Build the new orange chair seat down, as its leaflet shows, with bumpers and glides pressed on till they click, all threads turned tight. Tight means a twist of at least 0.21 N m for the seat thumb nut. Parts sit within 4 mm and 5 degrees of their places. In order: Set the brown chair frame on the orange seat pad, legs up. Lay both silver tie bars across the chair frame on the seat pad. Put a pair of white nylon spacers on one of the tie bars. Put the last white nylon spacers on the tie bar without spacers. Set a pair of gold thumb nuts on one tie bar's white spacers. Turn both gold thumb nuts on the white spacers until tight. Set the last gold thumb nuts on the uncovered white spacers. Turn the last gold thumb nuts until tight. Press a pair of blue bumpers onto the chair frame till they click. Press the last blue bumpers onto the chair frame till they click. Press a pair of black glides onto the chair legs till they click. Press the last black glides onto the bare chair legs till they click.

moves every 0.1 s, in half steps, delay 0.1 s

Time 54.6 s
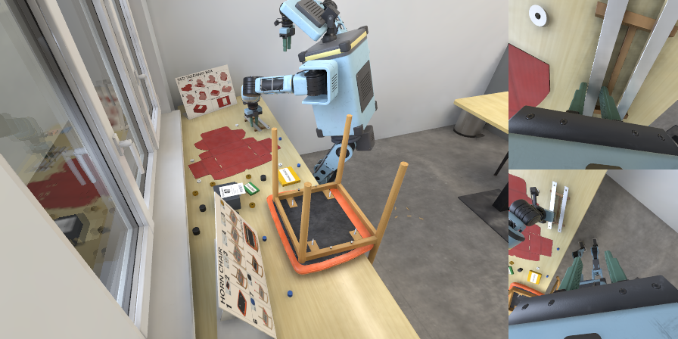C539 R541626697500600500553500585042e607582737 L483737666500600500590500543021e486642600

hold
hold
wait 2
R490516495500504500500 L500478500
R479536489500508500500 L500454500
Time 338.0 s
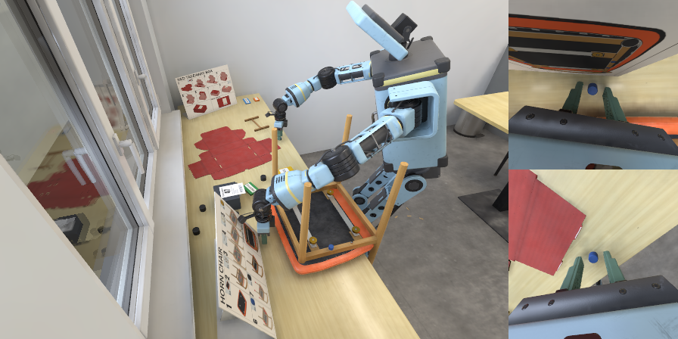C539 R524738621499600500529500596038e594651636 L492738431500600500503500600038e559644430

L500500500
hold
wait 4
R499500499
hold
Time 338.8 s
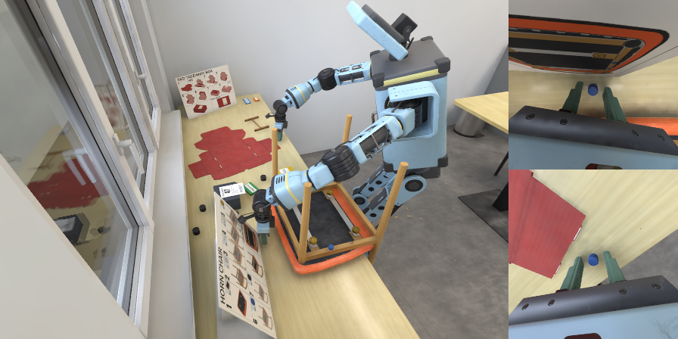C539 R524739621499600500529500596038e594652636 L492738431500600500503500600038e559644430

hold
hold
R501502499501500499462 L500504500500500500462
R503504500 L500506500
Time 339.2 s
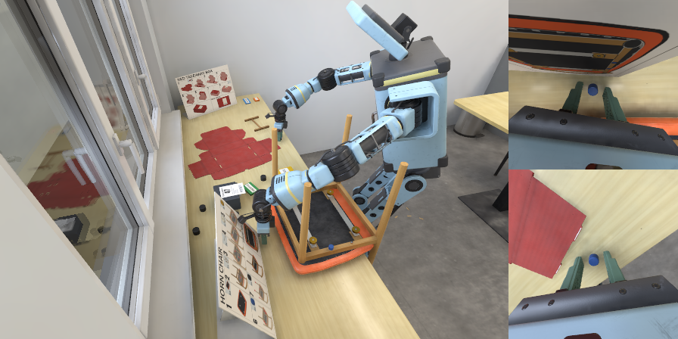C539 R524739621499600500529500596035e593652635 L492739431499600500503500600037e559644430

R503504500
hold
hold
R500488500 L500478500
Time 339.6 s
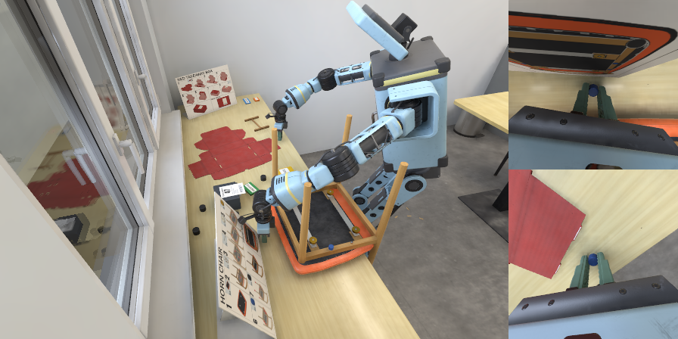C539 R524740621500600500529500596016e593652635 L492739431500600500503500600017e559645431

R500474500e498478510 L499452501
R499458501e499468514 L497434500
R501454501499500499500e502470517 L500430500499500499500
R500452500 L501418499
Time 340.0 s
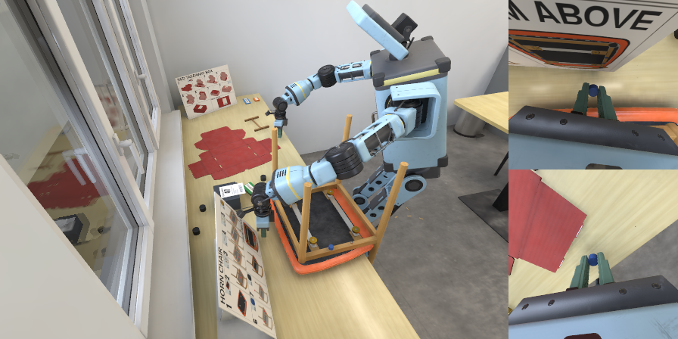C539 R524733621500600501529500596016e593648637 L492729431499600500503500600017e560639427

R500450500 L500406500
R500442500 L499398501
R499436499 L500396503e517454480
R500432500 L499392501e515456484
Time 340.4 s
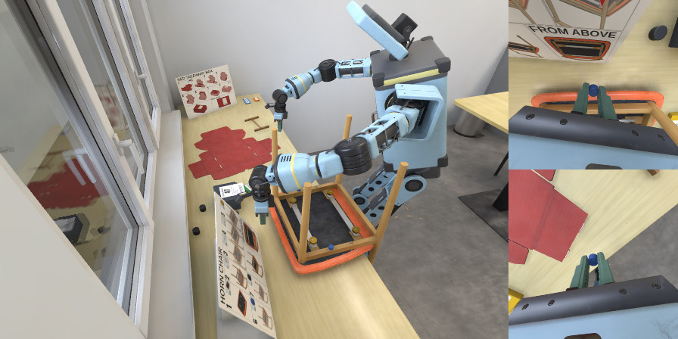C539 R524721621500600500529500596016e594642642 L492708431499600500503500600017e564630421

R500428500 L500392500e515460487
R500424500 L499392501
R500426500 L500394500
R500426500e504458507 L499392501
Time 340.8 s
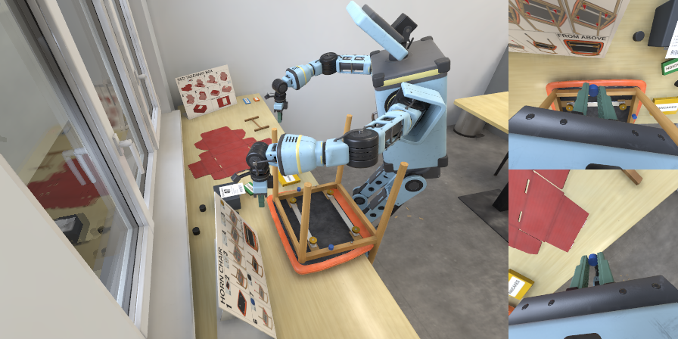C539 R524705621500600500529500596016e595634645 L492684431500600500503500600017e568621418

R500428500e502456506 L499392501
R500426500 L499392501
R506428498 L500394503
R509424495 L505392512e495456515
